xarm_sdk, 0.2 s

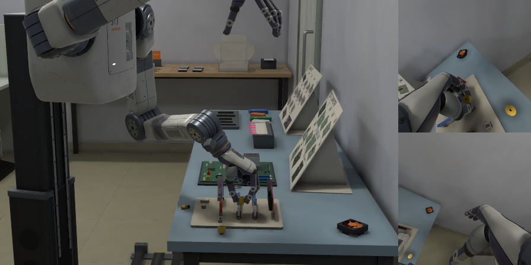R 451 17 1336, 0 0 -100, 100 0 0, 96, tips 15 -12 123, 21 106 124, 4 106 125, -13 107 122, -28 104 102. L 403 154 876, 0 0 -100, -97 -24 0, 13, tips 15 -30 124, 24 -60 125, 6 -57 125, -10 -40 59, -21 -40 54. Base. Camera 749 -1410 1431, -28 93 -23, 96 29 0
right.set_servo_cartesian([451.2, 16.6, 1336.0, -180.0, -0.1, 90.0])
right.set_gripper_position(850)
right.move_thumb(14.9, -12.0, 123.1)
right.move_index(21.1, 105.6, 124.2)
right.move_middle(3.9, 106.3, 125.3)
right.move_ring(-12.6, 106.7, 121.6)
right.move_little(-28.1, 104.4, 102.2)
left.set_servo_cartesian([403.4, 154.1, 876.4, -179.9, -0.2, -76.4])
left.set_gripper_position(119)
left.move_thumb(15.0, -30.0, 124.1)
left.move_index(24.1, -59.7, 125.3)
left.move_middle(5.6, -57.2, 124.8)
left.move_ring(-9.9, -40.3, 59.2)
left.move_little(-21.4, -40.3, 53.8)
base.move(0.0, 0.0, 0.0)

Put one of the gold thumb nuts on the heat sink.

right.set_servo_cartesian([450.9, 17.2, 1335.8, -180.0, 0.0, 90.0])
left.set_servo_cartesian([394.2, 208.4, 883.4, -180.0, -0.1, -75.7])
left.set_gripper_position(0)
left.move_thumb(16.0, -41.0, 121.1)
left.move_index(23.3, -54.8, 123.5)
left.move_middle(5.5, -52.6, 122.8)
left.move_ring(-9.9, -41.1, 57.5)
left.move_little(-21.4, -41.3, 51.8)
base.move(0.0, -0.1, 0.0)
